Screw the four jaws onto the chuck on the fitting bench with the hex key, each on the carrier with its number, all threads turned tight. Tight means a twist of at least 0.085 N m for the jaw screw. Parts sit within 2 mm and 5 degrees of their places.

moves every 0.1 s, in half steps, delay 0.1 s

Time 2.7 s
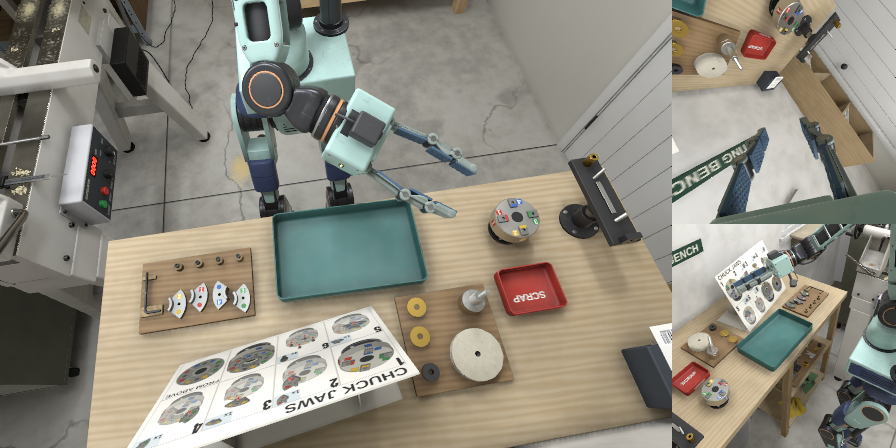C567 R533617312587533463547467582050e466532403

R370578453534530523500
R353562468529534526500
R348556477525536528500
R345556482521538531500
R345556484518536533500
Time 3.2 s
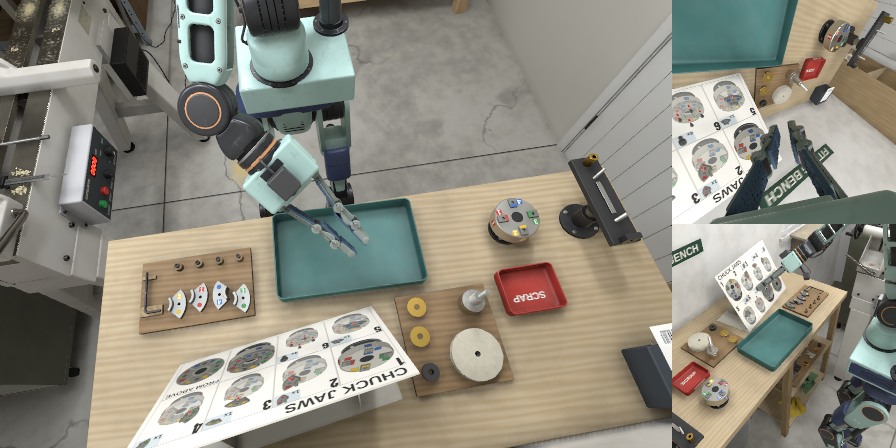C567 R496636302565561454575460552017e464534396

R347560485516534534500
R352564487514532534500
R352570487514532536500
R352572487513530538500
R356572486513526538500
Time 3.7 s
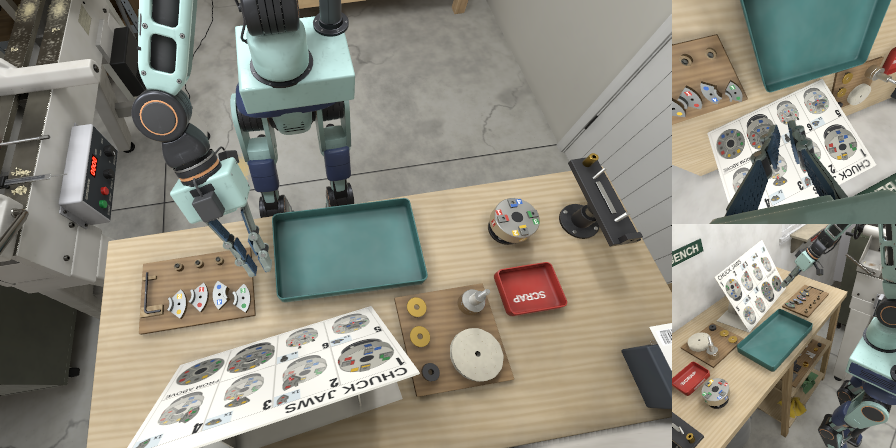C567 R454654298527583451596481521017e462536391

R362572489512522536500e517534430
R375568491510518535500
R393558494507514531500
R415546498507512527500
R437536499505508519500
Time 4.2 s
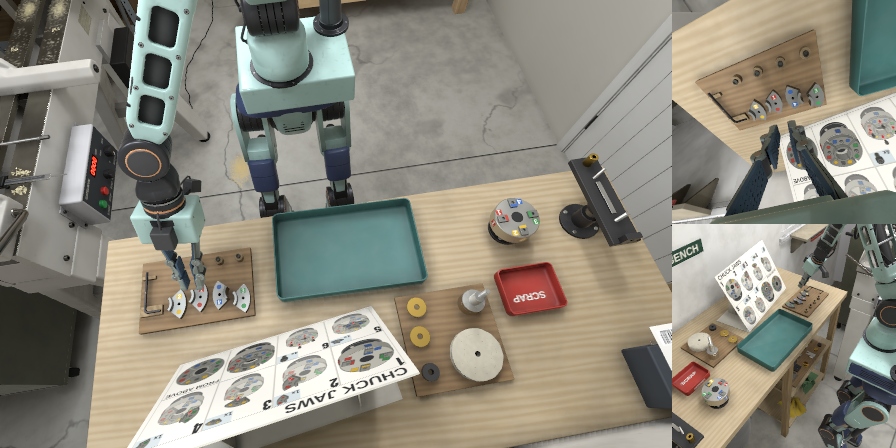C567 R420672296493591458600509503017e463545374

R467520499502504512500
hold
R500498500
hold
R502500498502500500500
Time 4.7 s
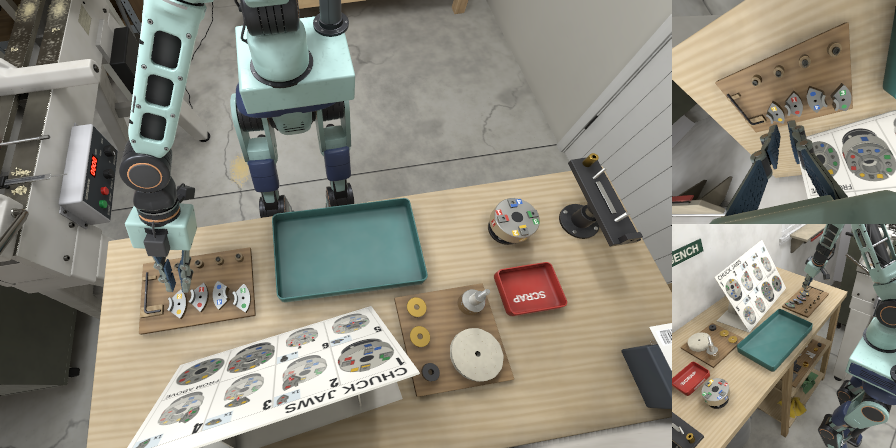C567 R414676296485591460599516500017e464548368

R502504500510500496500
R502508500519502493500
R500514500531502489500
R500516502538502487500
R499520504540502487500
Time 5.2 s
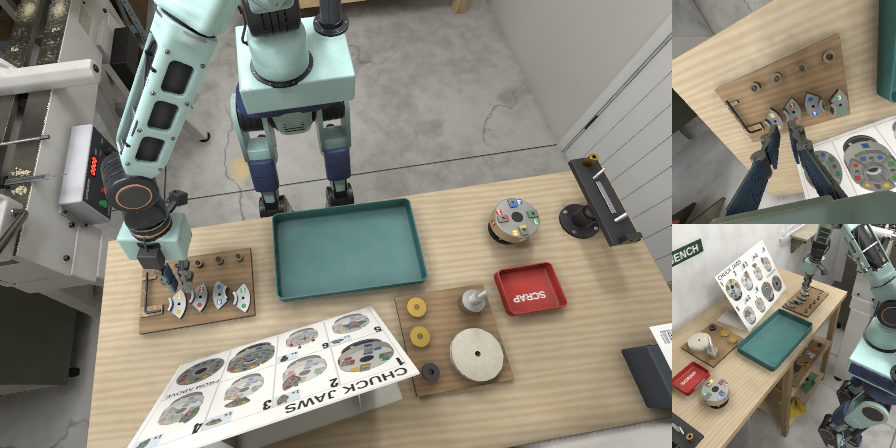C567 R414678296492597477600509502017e470555362

R501522504534502488500
R500526502523502492500
R500526502513500496500
R500516502
R500506500
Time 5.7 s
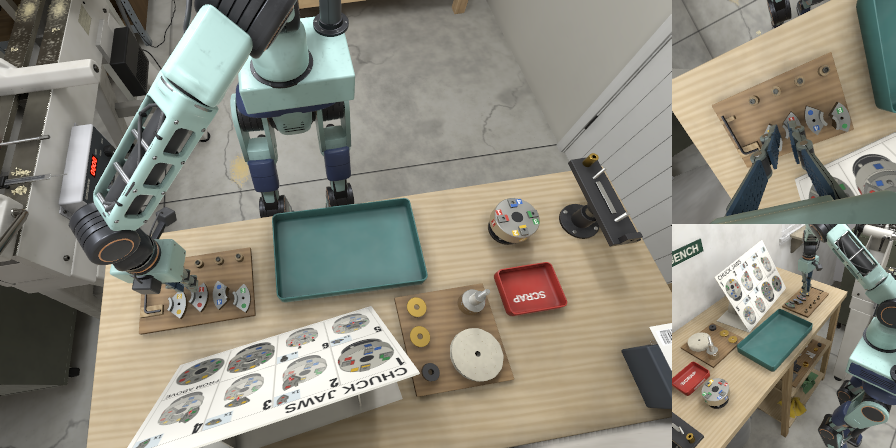C567 R414684297500600500600500502017e469569349

hold
hold
R502512487
R502524477
R501526480
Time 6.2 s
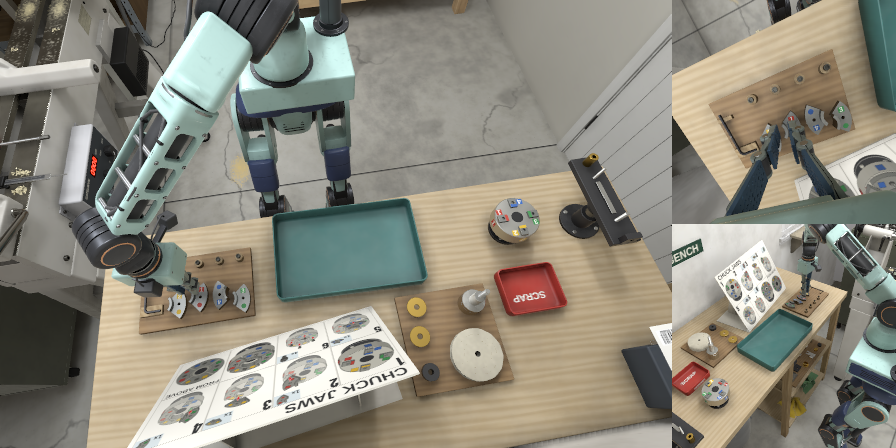C567 R415686295500600500600500502017e469571348

R500522488
R499520496
R500520498
R500512500
hold
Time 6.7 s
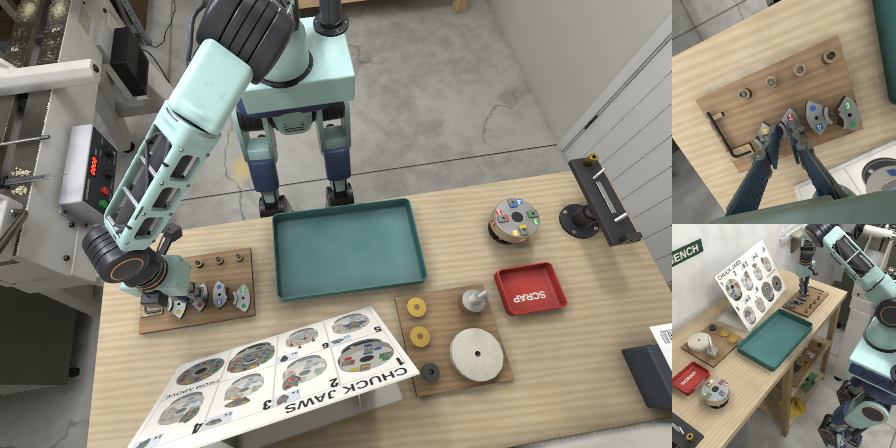C567 R415692292500600500600500502017e468576345

hold
R500500500500500500483
hold
hold
hold
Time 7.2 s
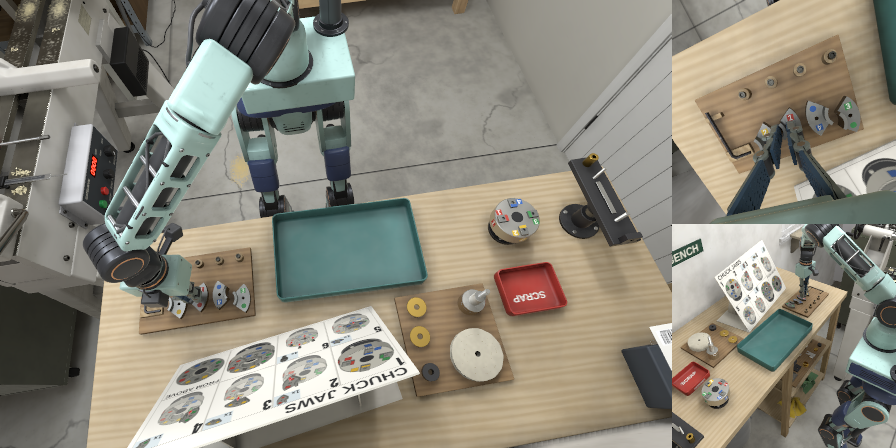C567 R415692293500600500600500502009e468575345

hold
hold
hold
hold
R500478500
R506456499498496500500
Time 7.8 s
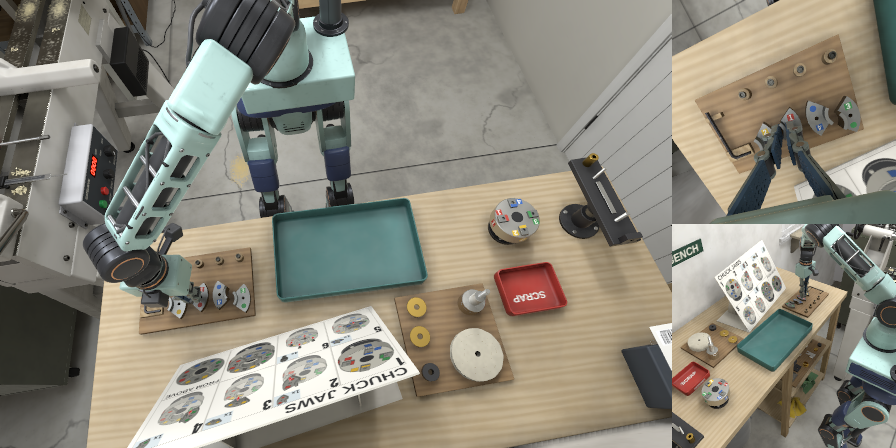C567 R415692293500600500600500502009e468575345

R532442499490482502500
R563440499483468505500
R593442500475454510500
R614448501472444513500
R626454503470438515500
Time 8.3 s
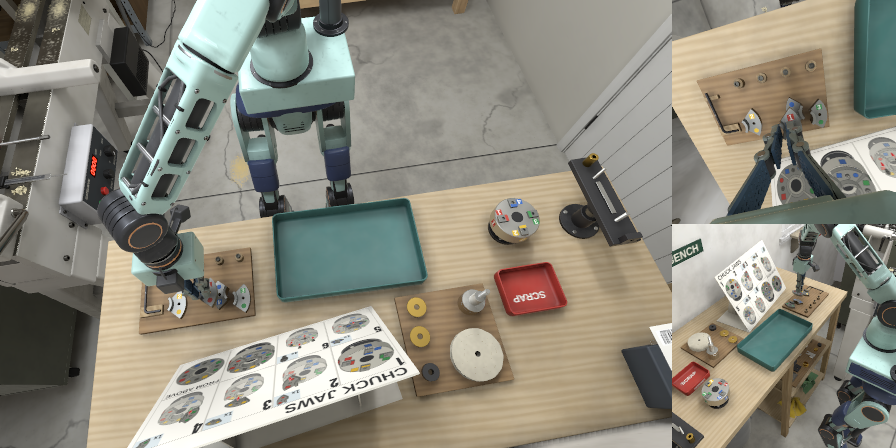C567 R430677292496599483595509529009e478555363

R627458505472436517500
R627462509474438517500
R628466511476440516500
R630466514480438516500
R629468519482438515500
